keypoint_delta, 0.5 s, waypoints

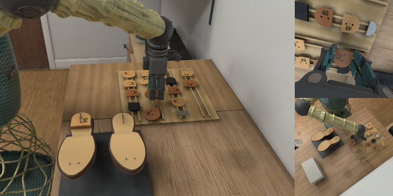R 48 579 866, 0 100 0, 7 0 -100, 51. Base. Camera 655, 2 58 82, 100 -3 0

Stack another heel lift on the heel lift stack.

R415419407533500483462500520 B500500500
